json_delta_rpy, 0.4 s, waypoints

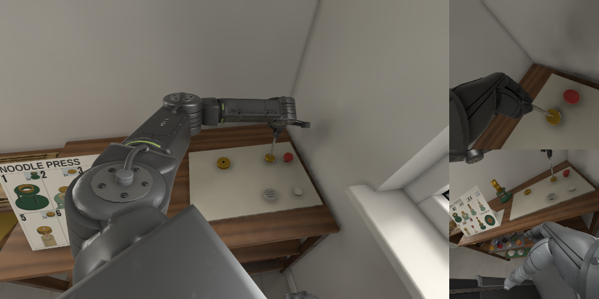R 205 -28 1015, -79 44 -42, 60 70 -39, 81, tips 13 -10 103, 18 89 104, 3 89 105, -11 90 102, -24 88 86. L 616 360 988, 0 0 -100, -77 -64 1, 1, tips 13 -31 104, 20 -42 105, 5 -47 105, -8 -33 49, -18 -33 44. Base. Head 50 47. Camera 105 62 1502, 43 52 -74, 77 -64 0

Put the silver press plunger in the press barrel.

{"right": {"position": {"x": -0.3, "y": -0.2, "z": 0.0}}, "left": {"position": {"x": -19.2, "y": 18.9, "z": 51.0}, "grip": 0.00, "thumb": {"thumb_x": 0.9, "thumb_y": -9.2, "thumb_z": -3.0}, "index": {"index_x": -1.2, "index_y": 3.7, "index_z": -1.7}, "middle": {"middle_x": -0.1, "middle_y": 5.5, "middle_z": -2.7}, "ring": {"ring_x": -0.5, "ring_y": -1.4, "ring_z": -2.0}, "little": {"little_x": 0.0, "little_y": -1.0, "little_z": -0.7}}, "head": {"pan": -0.1, "tilt": 0.0}}
